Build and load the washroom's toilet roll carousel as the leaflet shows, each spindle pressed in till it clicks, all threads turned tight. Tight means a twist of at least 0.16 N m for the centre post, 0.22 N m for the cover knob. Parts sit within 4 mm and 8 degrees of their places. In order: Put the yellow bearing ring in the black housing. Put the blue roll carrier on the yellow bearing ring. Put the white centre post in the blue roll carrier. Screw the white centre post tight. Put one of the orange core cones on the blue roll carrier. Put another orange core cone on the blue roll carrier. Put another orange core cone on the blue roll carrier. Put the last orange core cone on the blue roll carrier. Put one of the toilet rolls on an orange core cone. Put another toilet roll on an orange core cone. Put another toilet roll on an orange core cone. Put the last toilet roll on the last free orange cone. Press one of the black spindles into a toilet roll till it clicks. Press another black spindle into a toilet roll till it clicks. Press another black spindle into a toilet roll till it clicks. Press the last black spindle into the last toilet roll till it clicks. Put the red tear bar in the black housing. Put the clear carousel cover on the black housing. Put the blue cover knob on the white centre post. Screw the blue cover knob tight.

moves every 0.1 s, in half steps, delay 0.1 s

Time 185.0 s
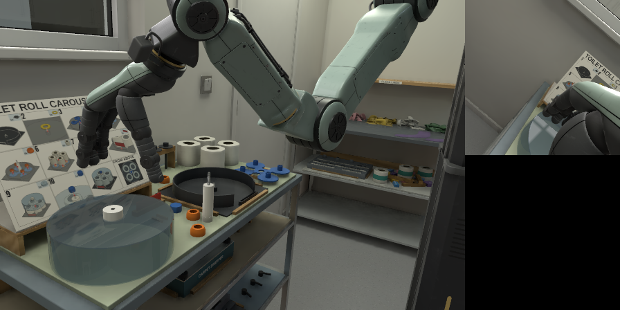C516 R459544379500600500410500544115t519487648i527625649m505626650r484626645e543531419

hold
R494508518t500503501i500496501m500496500r500496500
R484522544500498500500t500507501i500493501m500493500r500493500
R472536567500496500500t500510501i500491500m500490500r500490500
R465544584500496500500t500511500i500491500m500490500r500490500
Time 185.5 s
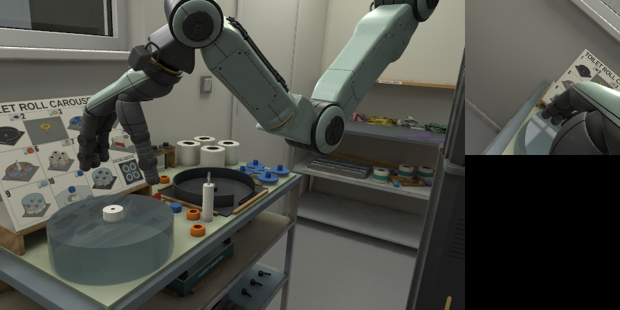C516 R457547385500600500410500543108t520492649i527619650m505620650r484621645e543533422

R464548590500496500500t500510500i500490500m500489500r500490500
R465550588500496500500t500510500i500490500m500489500r500490500
R466550586500496500500t500511500i500489500m500489500r500489500
R466550586499496502500t500511500i500490500m500489500r500489500
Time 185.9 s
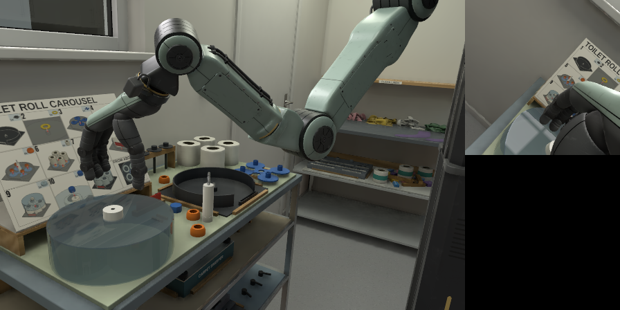C516 R448558405501600500408501540082t520506649i527606650m505606650r484607645e543540434

R465550588499496502500t500511500i500489500m500489500r500489500
R465550588t500505500i500497500m500498500r500495500
R468552583502498501500t501525496i500486498m500493498r500496500
R471554573502496501500t500499500i500498500m500498500
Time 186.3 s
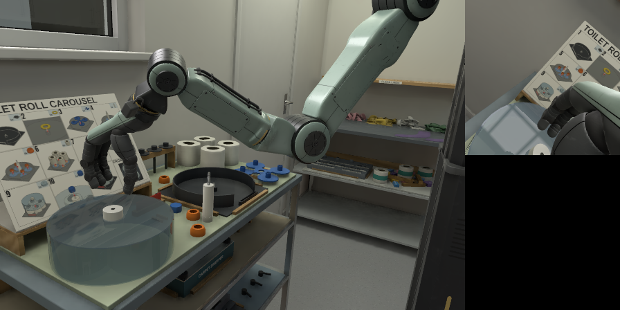C516 R440571427501600500407501537055t520521648i527594650m505596649r484596645e543546448

R478554554t500499500i500499500m500499500
R488554532t499490501i500505501m500501501
R495538513t500497500
hold
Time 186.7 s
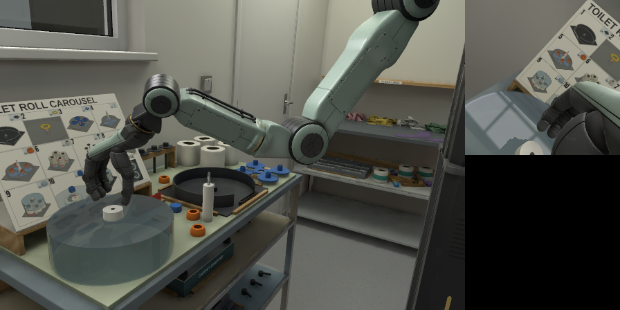C516 R436582435501600500407500536056t519519648i527593650m505594650r484594645e545548453

hold
hold
R502500501
R502504501
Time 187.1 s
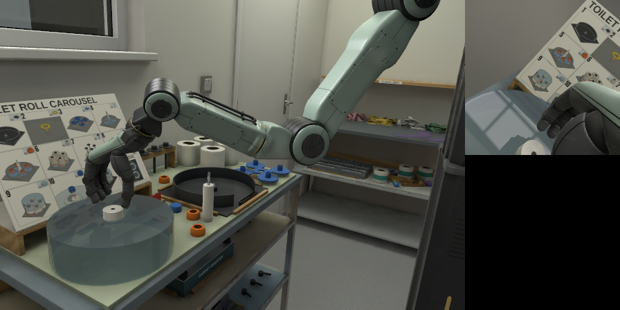C516 R436582435500600500407500536056t519519648i527594650m505594650r484594645e545548453

R500520500
R500534500
R502534501
R499524502
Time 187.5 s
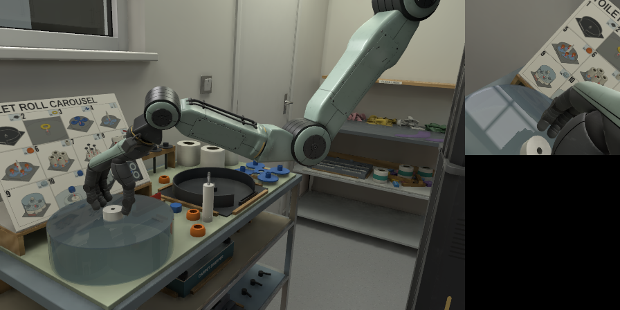C516 R437588435500600500407500536056t519519648i527594650m505594650r484594645e546549453

R499512502
hold
hold
Rt500502500i500497500m500498500r500498500
Rt500505500i500495500m500495500r500495500
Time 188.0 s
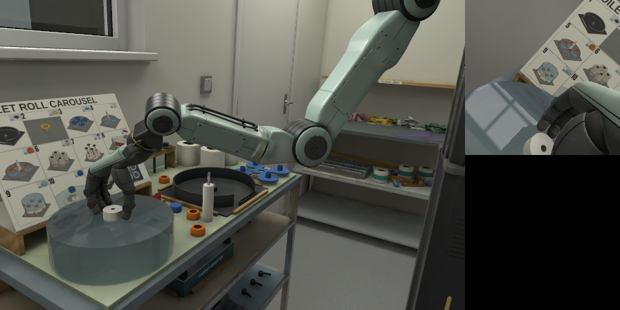C516 R436589435500600500407500536056t519519648i527593650m505594650r484594645e547549454

Ri500495500r500495500
Rt500504500i500494500m500495500r500495500
Rt500504500i500494500m500495500r500495500
Ri500494500m500495500r500495500
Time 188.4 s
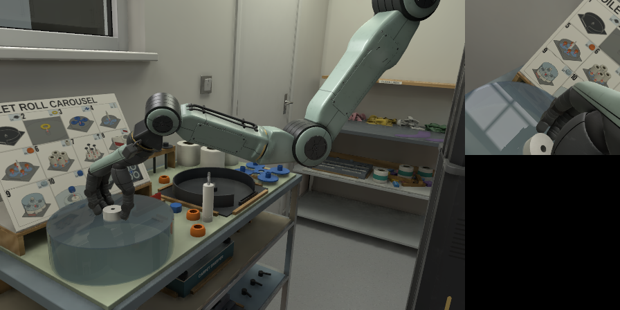C516 R436589435500600500407500536046t520523649i527588650m505588650r484588646e547549454

Rt500504500i500494500m500495500r500495500
Rt500499500i500494500m500495500r500495500
Ri500493500m500495500r500495500
Rt500502500i500497499m500500499r500494500
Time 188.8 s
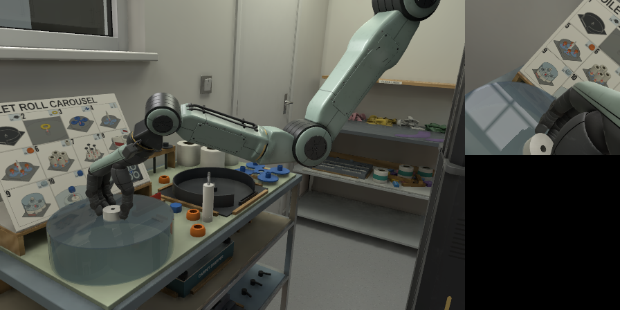C516 R436589435499600500407499536040t520524649i527583651m505583650r484582646e547549454

Rt501518497i500491498m500497499r500496500
Rt503533491i500485495m500494497
R501498498t504539487i499480493m500490496
R500476500t504537488i499479493
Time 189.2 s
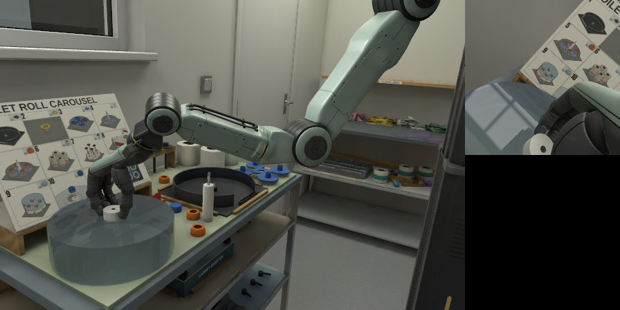C516 R437589435500600500407500536035t519528648i528582650m505582649r484577645e547549454

R500446504t504537488i499477493m501488496r500498500
R503416511t503536488m501487496
R513400521
R523400539
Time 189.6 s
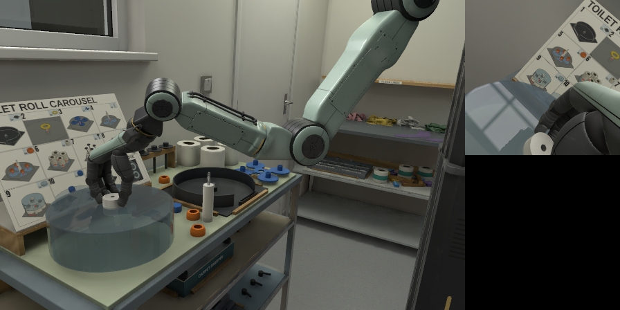C516 R437576437500600500407500536034t520529648i528582650m505582650r484575645e544548454

R529412557
R534424569
R540430574
R542434578
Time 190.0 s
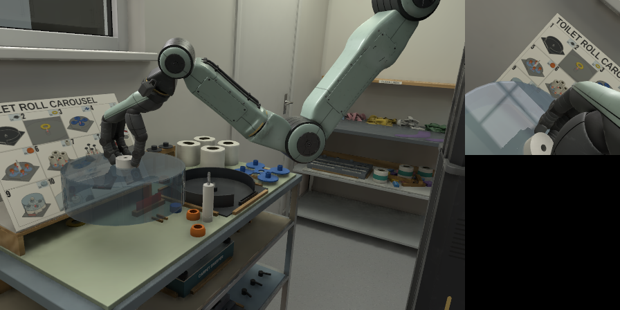C516 R444558450499600500407499536034t520529648i528582650m505582650r484575645e544549459

R543438581
R545448586
R547460590
R549474594
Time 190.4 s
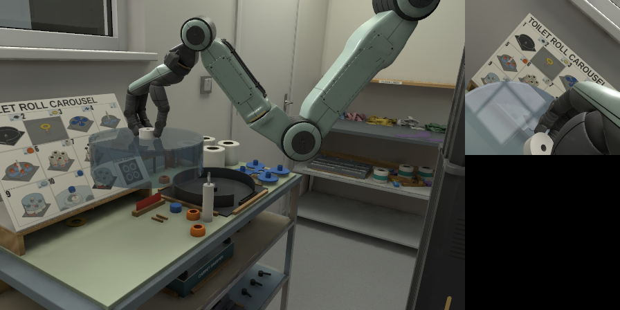C516 R454546468499600500407499536034t520529648i528582650m505582650r484575645e545550467

R552486598
R552494598
R551498595
R551500595
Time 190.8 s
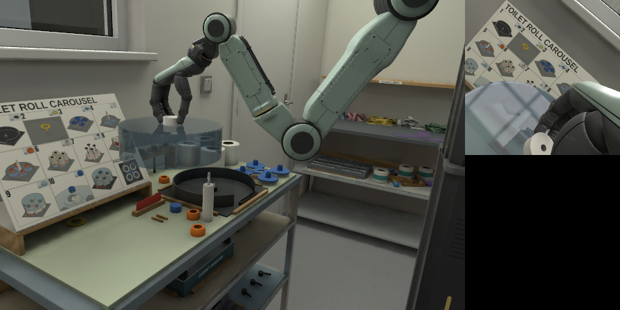C516 R465543489499600500407500536034t520529648i528582650m505582650r484575645e550553478

R551500595
R551506595500500500500
R549516594
R546534587
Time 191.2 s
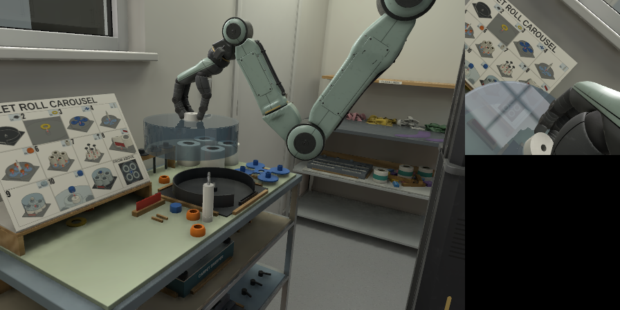C516 R476544510499600500407499536034t520529648i528582650m505582650r484575645e558555487

R542554578
R537568571
R532576560
R524582542
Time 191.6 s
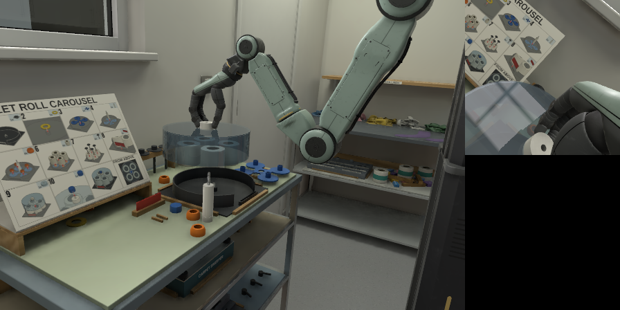C516 R485558528500600499407500536034t520529648i528582650m505582650r484575645e571560489

R517580526
R509564512
R502546504
R498522499
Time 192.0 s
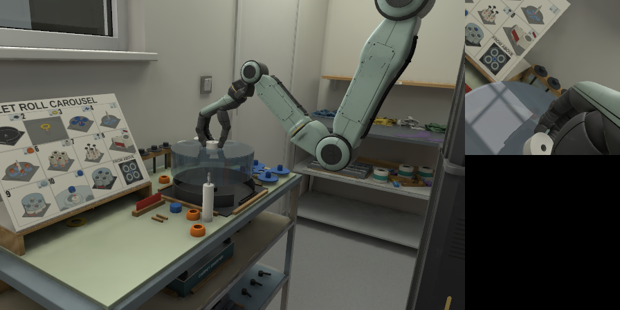C516 R489574533500600499407500536034t520529648i528582650m505582650r484575645e579563485

hold
hold
hold
hold
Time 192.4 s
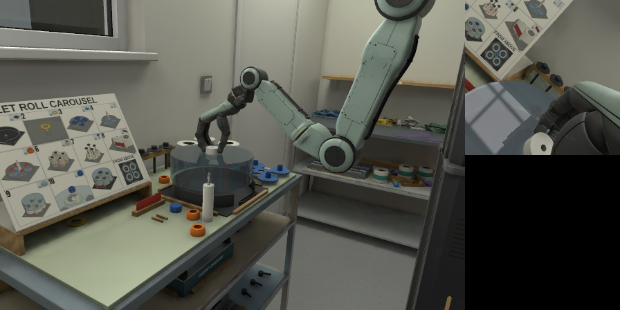C516 R488576533500600500407500536034t520529648i528582650m505582650r484575645e579563485

R504506498504500500500
R505512499
R504506498503500502500t502535488m501486495
hold
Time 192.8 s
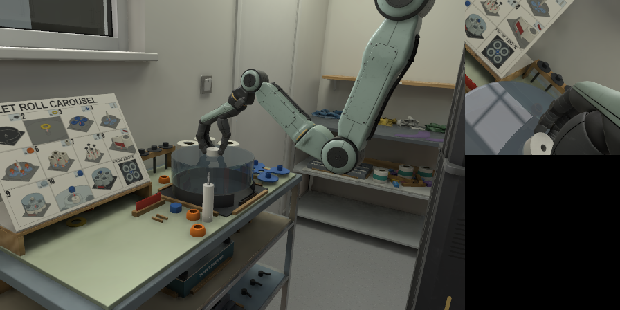C516 R489578533499600502407499536034t520529648i528582650m505582650r484575645e581563483

hold
R500500500
hold
hold
Rt501518496i499488497m501493498
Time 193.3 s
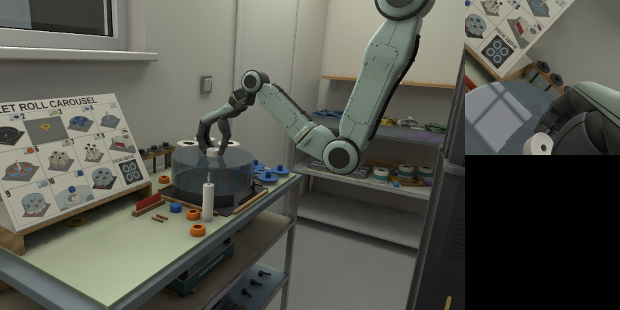C516 R489578533499600503407498536035t520529648i528582650m505582650r484575645e581563483

R500500500t501500500i500499500m500499500
Rt500499500i500501500m500501500r500501500
hold
Rt500500499i500501500m500501500r500502500
Rm500501500r500502500
Rt500496500i500505500m500505500r500506500
Rt500493500i499509499m500509499r500512500
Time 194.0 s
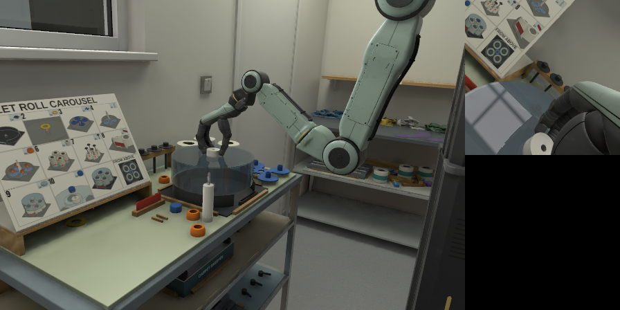C516 R489578533499600503407498536040t520526648i528585651m505585650r484578645e581563483

Rt500493501i499509499m501507500r500514500
Ri499504500m501503500
Rt500499500i500499500
Ri500498500
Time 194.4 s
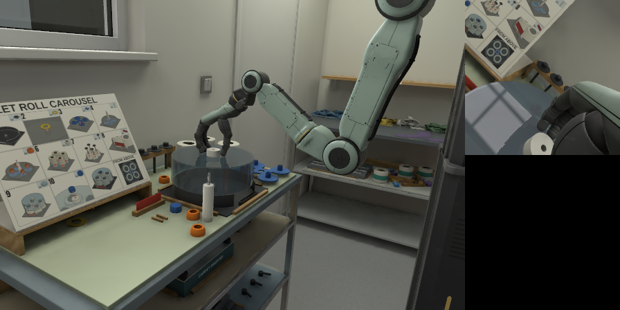C516 R489578533499600503407498536055t520519649i527593650m505592650r484592646e581563483

R500488500
R501466498
R501448482499498502500t500501500
R500440452501494503500
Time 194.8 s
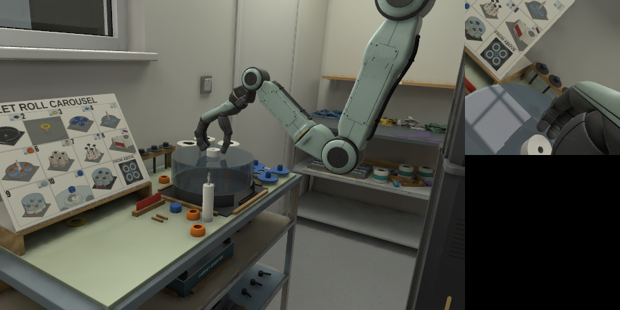C516 R489573532498600503407498536053t520520648i527592650m505592650r484592646e579563484

R503454423503490506500
R505478404504488509500
R504496394503488511500
R504502391501488510500
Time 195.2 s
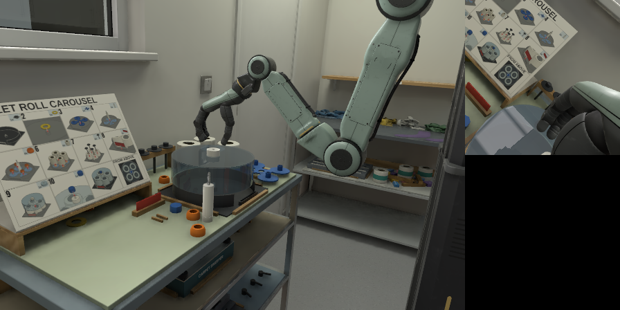C516 R490564514492600505405491529053t520520648i527592650m505592650r484593646e586565477

R504504394500488512500
R504504394500488512500
R504504394500488512500
R504502394500488512500
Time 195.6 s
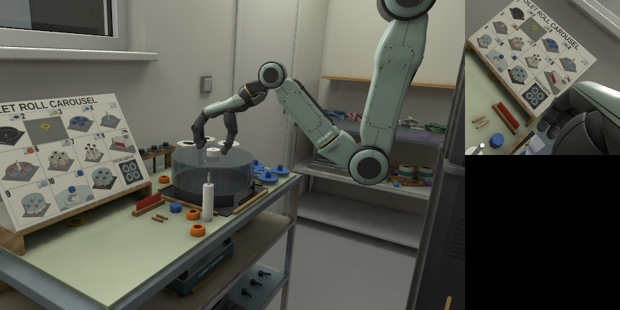C516 R490565490483598506404483520053t520520648i527592650m505592650r484593646e598566471

R506504395498488511500
R506504395498486511500
R504504394500486512500
R503504393500488512500
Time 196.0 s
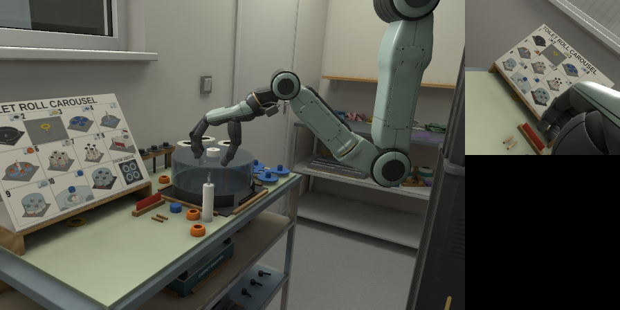C516 R491565466474597505404474511053t520520648i527592650m505592650r484593646e607566471

R504504394498488511500
R504504394498488511500
R504504394498486511500
R504504394497486510500
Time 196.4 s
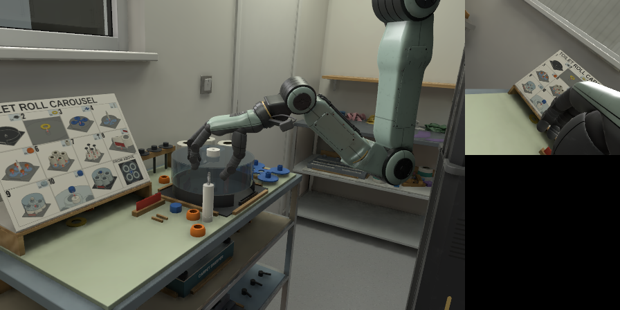C516 R491566442466594503406466502053t520520648i527592650m505592650r484593646e608565474

R503504395497488510500
R502504394497488512500
R503504395497486512500
R504504394497486510500
